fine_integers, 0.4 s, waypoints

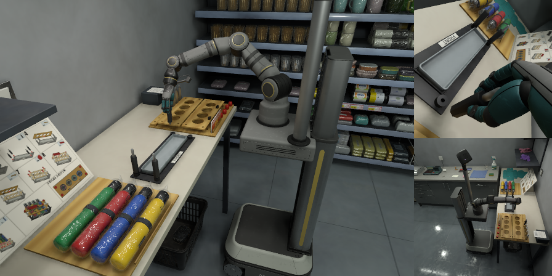R 531 104 980, 1 0 -100, 5 100 0, 15, tips 13 25 104, 18 54 105, 4 53 105. Base. Camera -8 1180 1524, 27 -82 -51, -95 -30 -2
53112,10353,97981,716,31295,14,1536,1293,2545,10397,1755,5427,10523,360,5255,10482,0,0,0

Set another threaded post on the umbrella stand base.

51404,12671,95246,-2781,31243,21,11,1534,4226,9796,1661,4123,10128,368,4859,10382,-2,-16,1
